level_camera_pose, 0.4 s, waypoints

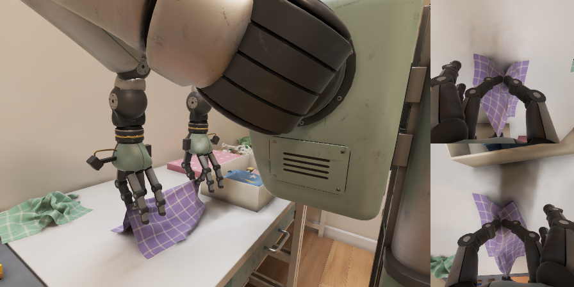R -48 255 703, -1 100 -1, 81 0 -59, 0, tips 0 -11 144, 23 78 145, 0 5 146, -23 78 145. L -182 253 520, 1 100 1, -80 0 60, 0, tips 0 11 145, 23 -78 145, 0 -6 147, -23 -77 145. Base. Camera 352, 1 19 98, 100 -5 0
R488564426499600499581500441000t500500500i500500500m500500500r500500500 L455563380501600501420500560000t500500500i500500500m500500500r500500500 B500500500

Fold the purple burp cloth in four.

R488554422499600498573500432000t500514493m500480489 L450554381501600501428500569000t500485493m500523487
